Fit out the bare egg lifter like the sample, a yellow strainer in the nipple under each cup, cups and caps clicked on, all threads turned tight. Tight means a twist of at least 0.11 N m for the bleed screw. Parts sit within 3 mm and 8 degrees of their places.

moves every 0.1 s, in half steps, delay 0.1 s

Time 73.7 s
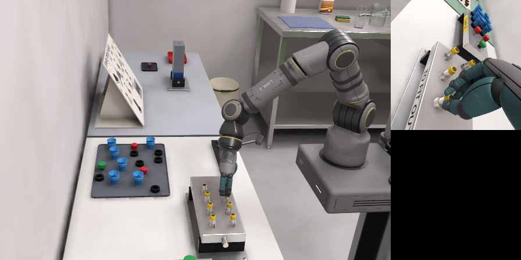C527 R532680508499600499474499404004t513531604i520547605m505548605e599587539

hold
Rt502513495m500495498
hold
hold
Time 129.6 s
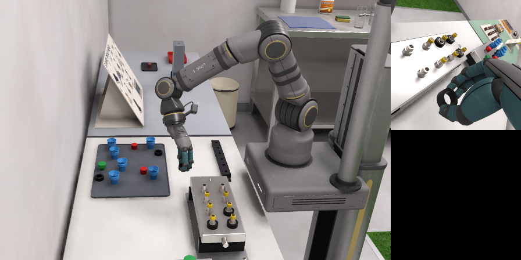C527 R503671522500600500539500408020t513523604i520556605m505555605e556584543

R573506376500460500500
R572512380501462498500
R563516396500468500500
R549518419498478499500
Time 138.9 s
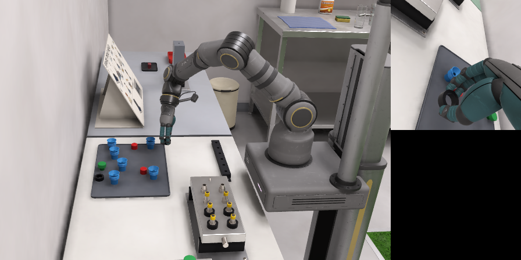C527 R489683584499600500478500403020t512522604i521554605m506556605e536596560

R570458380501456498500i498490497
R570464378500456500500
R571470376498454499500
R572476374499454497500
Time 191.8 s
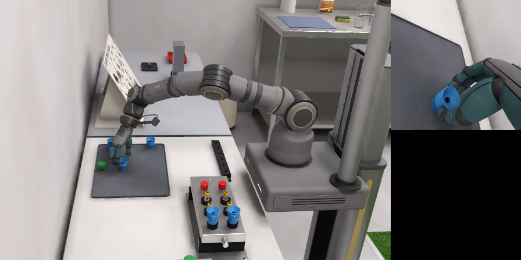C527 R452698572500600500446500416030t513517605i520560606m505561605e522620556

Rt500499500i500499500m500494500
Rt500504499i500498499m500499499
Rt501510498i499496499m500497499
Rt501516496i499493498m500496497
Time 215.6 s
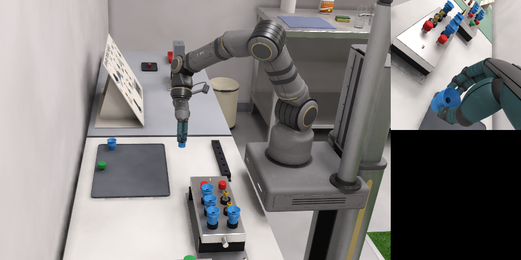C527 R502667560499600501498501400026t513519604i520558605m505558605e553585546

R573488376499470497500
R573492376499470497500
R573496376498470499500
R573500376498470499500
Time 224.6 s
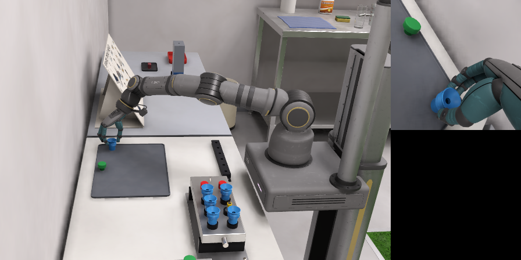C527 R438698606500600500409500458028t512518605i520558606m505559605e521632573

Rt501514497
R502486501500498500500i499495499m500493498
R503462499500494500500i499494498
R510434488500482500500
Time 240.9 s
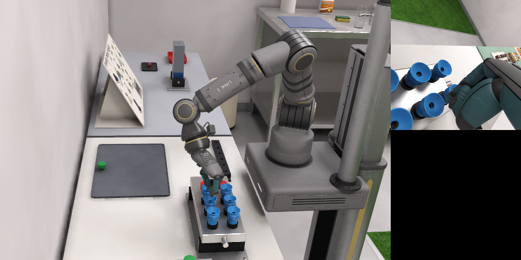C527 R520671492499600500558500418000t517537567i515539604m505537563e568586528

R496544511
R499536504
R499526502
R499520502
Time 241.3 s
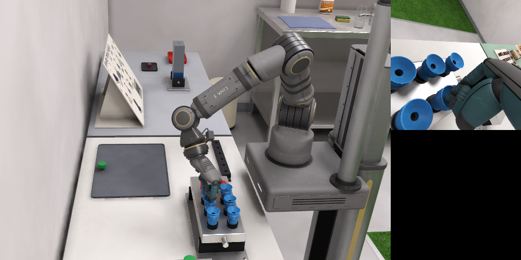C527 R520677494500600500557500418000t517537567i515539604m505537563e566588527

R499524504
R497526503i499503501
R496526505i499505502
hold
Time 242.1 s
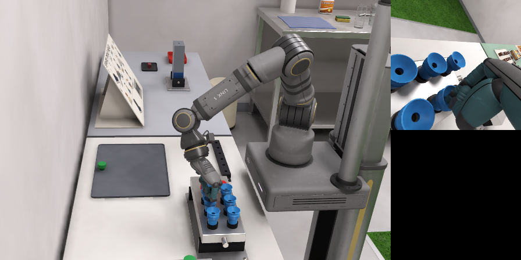C527 R520678493499600499557500418000t517537567i515537603m505537563e566588526

R498518506
R498506506i499506502
R498488506i499507502
R498472508501502498500i498508502
R498456512501506498500
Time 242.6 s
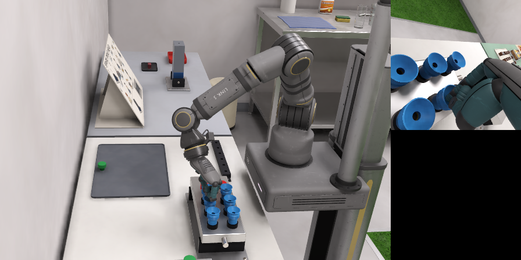C527 R520678494499600500557501418000t517537567i515540605m505537563e566588527

R494448538498514499500i499506502
R491462567500522500500i500501500e520470544
R489486574500524500500i500498500
R493508563500518500500
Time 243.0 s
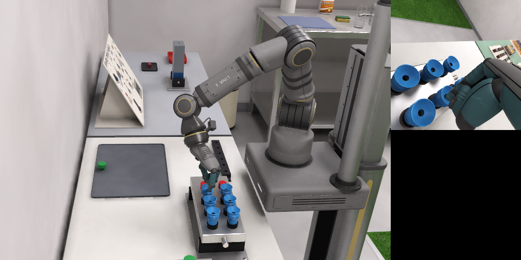C527 R519671500500600500550500414000t517537567i514543605m505537563e568584532

R496532539500510500500
R496544520
R498542508
R499530502
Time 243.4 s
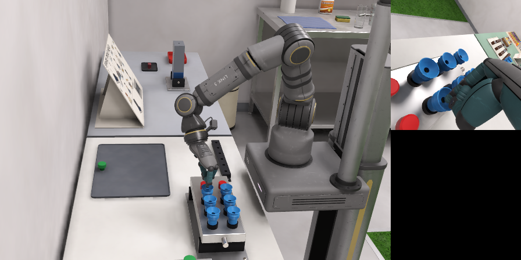C527 R518675506500600500545500411000t517537567i515539604m505537563e568583534

R499522502
R499528504i500502501
R499526504
R499526504i500502501
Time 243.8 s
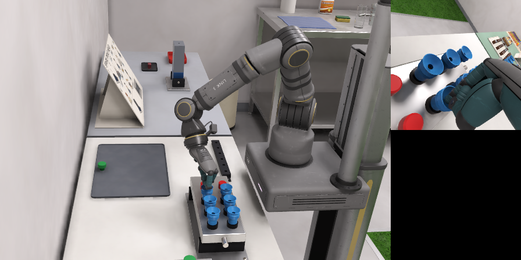C527 R518678506499600499545500411000t517537567i515537603m505537563e567585532

R498526506i499503501
R498526506503500499500i499504501
hold
Ri499507502
Ri498508503
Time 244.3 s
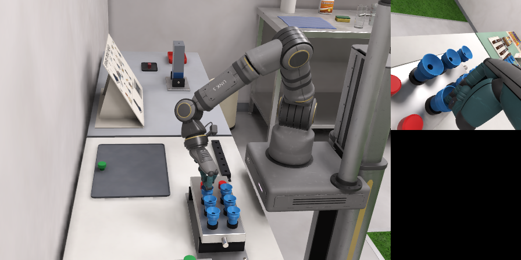C527 R518678506500600499545500410000t517536568i515536603m505537563e566585531

Ri498509503
R498514508
R498498508
R498482506i498509503
R503464505
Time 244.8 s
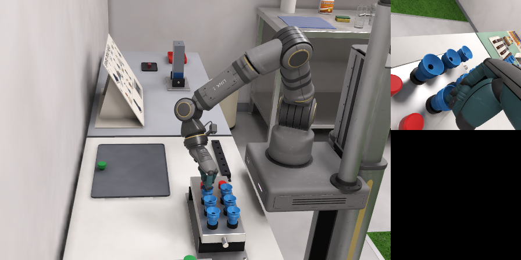C527 R518677506500600500545500411000t517537567i515540604m505537563e566585532

R522454505
R553456506i500501500
R570474510i501497499
R570498510i501496499
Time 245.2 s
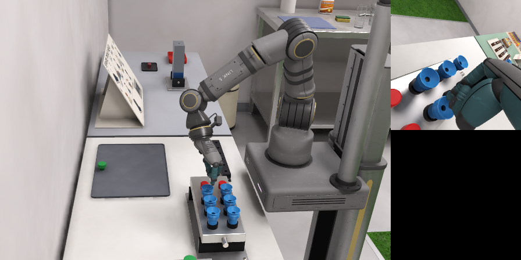C527 R523671507500600500544500410000t517537567i514543606m505537563e571581538

R550522508
R526542504
R510544501
R502536501
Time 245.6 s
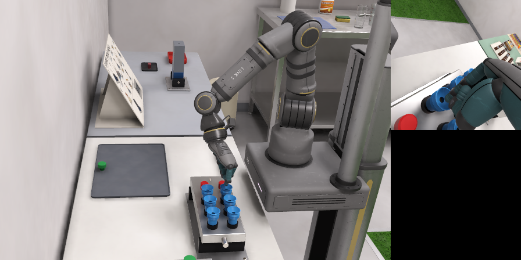C527 R531674508500600500545500410000t517537567i515540605m505537563e575577547

R499526502
R499522502
R499524504e495512471
R497526503500500500500
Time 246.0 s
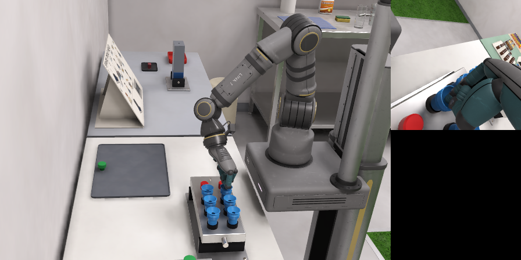C527 R531678508500600500544500410000t517537567i515538604m505537563e573579542

R498526506i499503501
hold
hold
hold
R496506507i499505502
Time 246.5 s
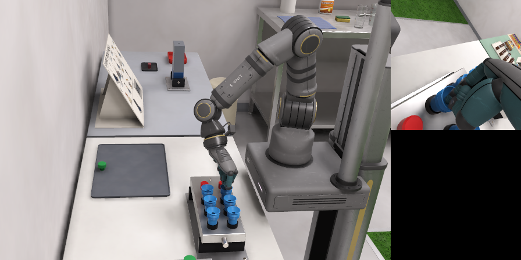C527 R531678507500600499545499410000t517537567i515536603m505537563e574579541

R496488507i499506502
R496472511i498506502
R496460518i499506502
R494466544i499503501
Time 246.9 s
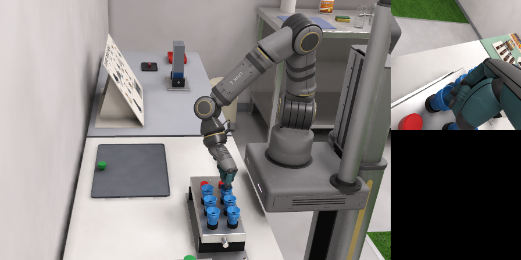C527 R531676508500600500545500410000t517537567i514542605m505537563e574579543

R492488571i500499500
R491516573i501497499
R493534554
R495536528
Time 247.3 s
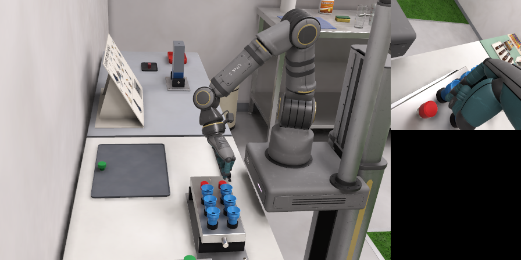C527 R530674518500600500544500410000t517537567i514541605m505537563e575577551

R498528512i500499500
R499518504
R499514502
R497516501
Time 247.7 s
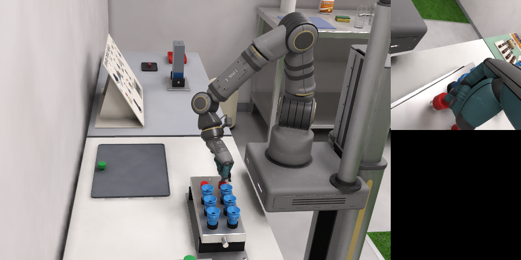C527 R530679520500600500544500410000t517537567i515540605m505537563e572578545

R497520501
R497524503
R497526503i499502501
hold
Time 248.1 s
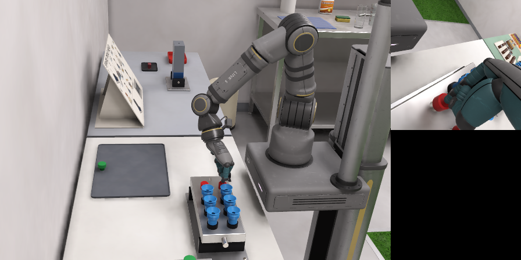C527 R530679520500600499544499410000t517537567i515538604m505537563e572579543

Ri499503501
Ri499505502
Ri499506502
hold
hold
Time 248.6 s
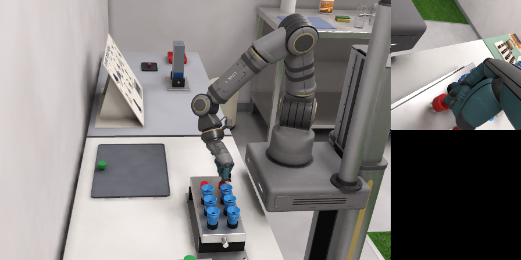C527 R530679520501600499544499410000t517537567i515537603m505537563e571579543

R496510507i499507502
R492496506
R473486504502506501500i498507502
R453478497501510503500i498507502e492506481
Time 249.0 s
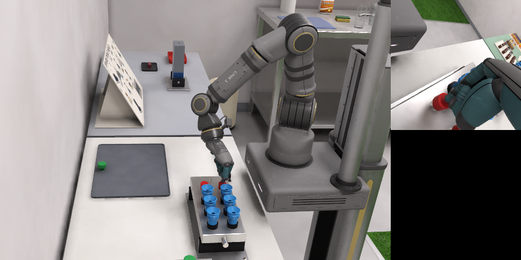C527 R530679520500600500544500410000t517537567i515541605m505537563e572579544

R433484493500516500500i500501500e476518457
R425496491500516500500i500497499e463528444
R443510494500512500500e465528453
R467514498i500499500
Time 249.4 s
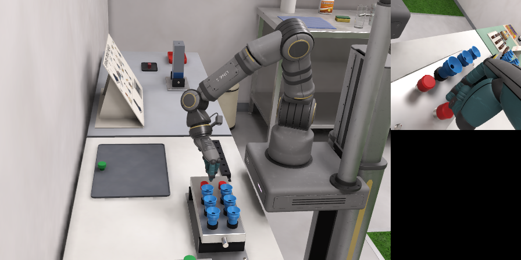C527 R519677519501600500537500407000t517537567i514543605m505537563e569581539

R487514500i500498500
R497514501
R497516501i500499500
R499520502i500499500
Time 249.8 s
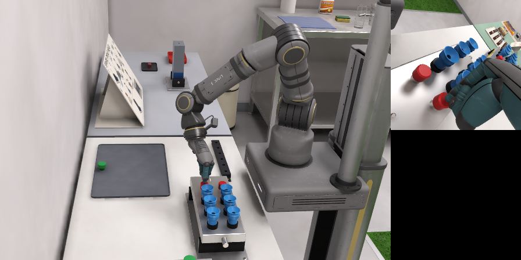C527 R517679519500600500536500407000t517537567i514541605m505537563e566584535

R499524504i500499500
R498528506
Ri500501500
hold
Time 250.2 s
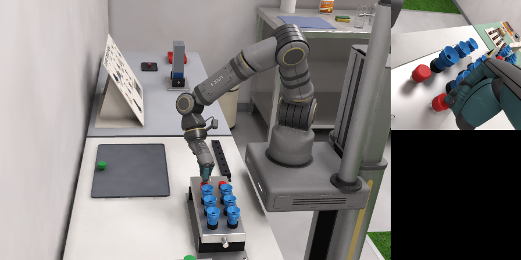C527 R517679518500600499535499406000t517537567i515538604m505537563e565584534

Ri500501500
R498524508i499503501
hold
Ri499504501
R498516508
R498504508i499504501
R498484508i499505501
R498462506i500502501
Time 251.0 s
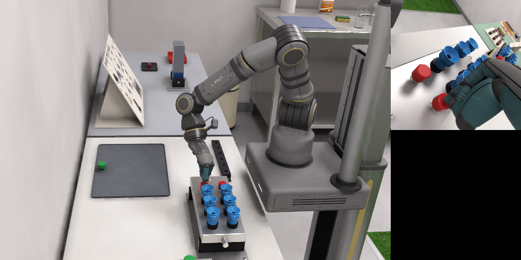C527 R517679518500600499535499406000t517537567i515539604m505537563e565584534

R499442504i500502501
R499438502
R499452502i500501500
Ri500499500
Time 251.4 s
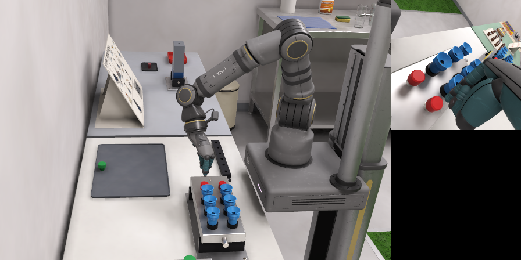C527 R517672519500600500535500407000t517537567i515541605m505537563e569581540

hold
hold
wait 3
R500500500
hold
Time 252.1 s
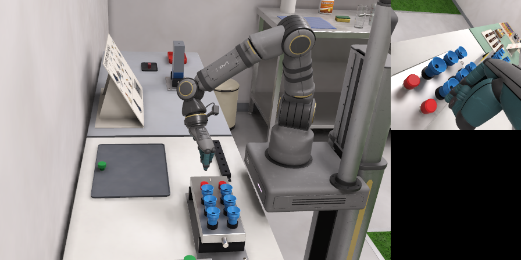C527 R517669519500600500536500407000t517537567i515540605m505537563e570580542

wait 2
Ri500501500
Rt500500507i499508502m500500503
Rt499493525i500524504m499504519
Rt497473536i502535503m499524537
Rt496457529i505538498m500544537
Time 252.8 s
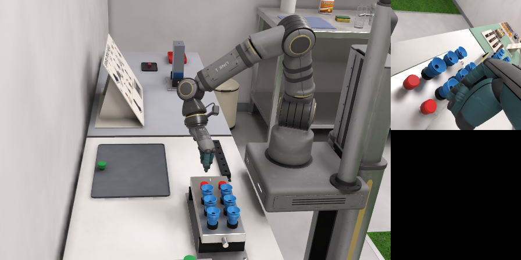C527 R517669519500600500536500407000t517537576i514548607m505536568e570580542

Rt497460514i505528496m501547524
Rt498474501i504516496m501531507
Rt499488497m501516500
hold
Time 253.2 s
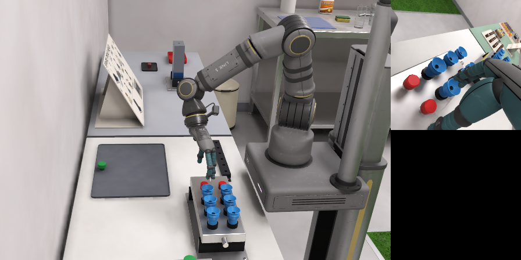C527 R517669519500600500536500407077t513494605i519585606m505583606e570580542

Rt500498499
Rt500499500
Rm500501500
hold
